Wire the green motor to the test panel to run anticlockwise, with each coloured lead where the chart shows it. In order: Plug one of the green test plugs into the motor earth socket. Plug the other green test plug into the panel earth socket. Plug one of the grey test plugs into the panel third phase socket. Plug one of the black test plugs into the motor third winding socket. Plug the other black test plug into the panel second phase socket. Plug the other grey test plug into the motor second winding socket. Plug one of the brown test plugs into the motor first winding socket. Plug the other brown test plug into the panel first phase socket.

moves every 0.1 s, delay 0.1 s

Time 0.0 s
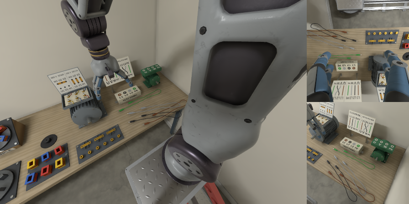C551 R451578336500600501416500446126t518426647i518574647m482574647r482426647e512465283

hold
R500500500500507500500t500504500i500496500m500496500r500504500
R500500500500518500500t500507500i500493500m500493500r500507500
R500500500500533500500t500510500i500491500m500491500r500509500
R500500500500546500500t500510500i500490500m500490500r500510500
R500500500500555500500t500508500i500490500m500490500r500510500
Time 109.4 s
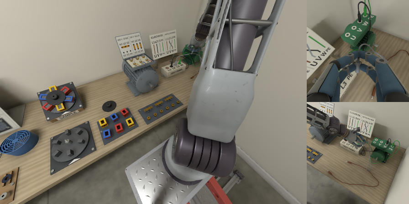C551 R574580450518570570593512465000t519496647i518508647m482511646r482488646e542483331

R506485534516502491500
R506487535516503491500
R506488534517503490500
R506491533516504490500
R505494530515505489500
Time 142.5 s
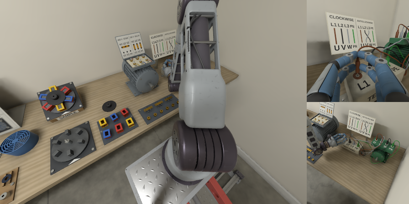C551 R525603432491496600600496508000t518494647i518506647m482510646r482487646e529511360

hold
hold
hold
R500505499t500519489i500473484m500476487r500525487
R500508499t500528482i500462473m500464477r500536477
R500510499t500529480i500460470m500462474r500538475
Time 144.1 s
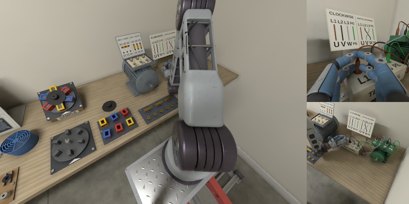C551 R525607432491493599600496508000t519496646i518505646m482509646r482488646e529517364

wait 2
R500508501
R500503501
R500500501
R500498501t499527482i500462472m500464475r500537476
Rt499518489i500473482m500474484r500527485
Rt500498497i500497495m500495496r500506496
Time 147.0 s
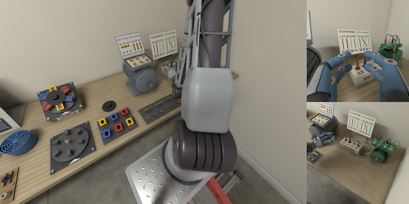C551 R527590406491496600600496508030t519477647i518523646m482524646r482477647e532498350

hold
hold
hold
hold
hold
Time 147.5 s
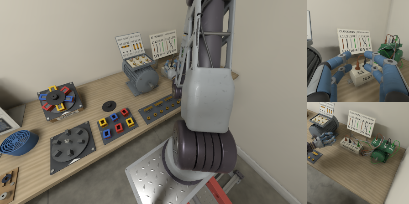C551 R527590407491496600600496508030t519477647i518523646m482524646r482477647e532498350

hold
hold
hold
hold
hold
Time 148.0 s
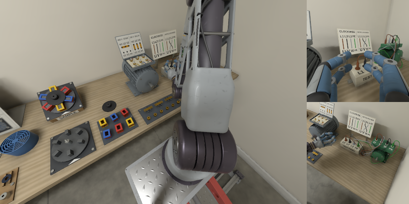C551 R527590407491496600600496508030t519477647i518523646m482524646r482477647e532498350

done
